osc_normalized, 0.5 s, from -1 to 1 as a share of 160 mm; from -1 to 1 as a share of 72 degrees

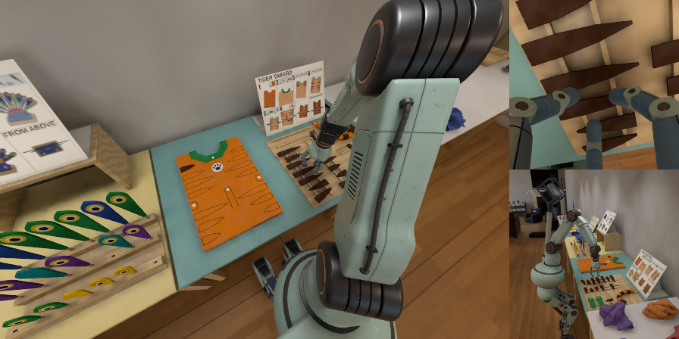R 310 -260 73, 1 1 -100, -74 -67 -2, 38, tips 0 -27 147, 23 14 146, -23 13 147. Base. Head -28 55. Camera 39 176 692, 50 -27 -82, -47 -88 0

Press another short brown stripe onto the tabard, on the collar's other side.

[-0.338, -0.641, -0.010, -0.001, -0.001, -0.131, 0.47, 0.000, 0.000, 0.000, 0.000, 0.000, 0.000, 0.000, 0.000, 0.000, 0.000, 0.000, 0.000, 0.000, 0.000]
